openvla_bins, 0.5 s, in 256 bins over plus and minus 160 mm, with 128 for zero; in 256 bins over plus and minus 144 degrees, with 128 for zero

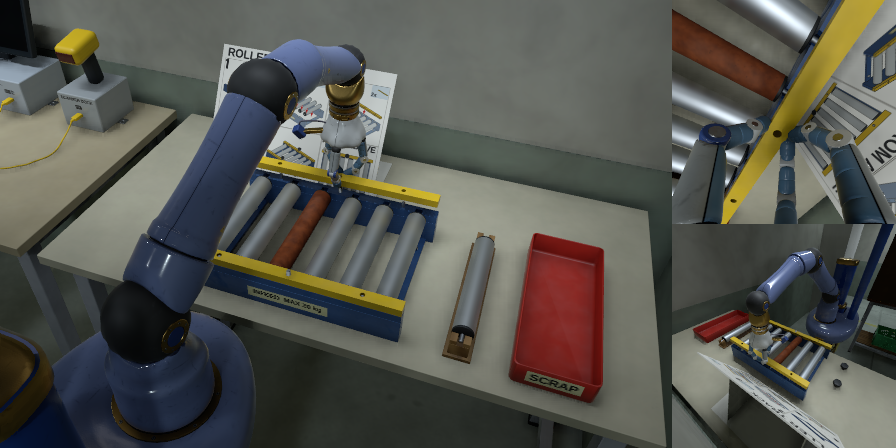R 12 -104 1248, -3 76 65, 35 -60 72, 16, tips 0 -25 146, 7 9 141, -7 9 142. Base. Camera 841, 2 -76 -65

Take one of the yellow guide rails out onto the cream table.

45 116 116 127 141 138 2 128 127 128 121 131 125 134 132 125 128 128 128
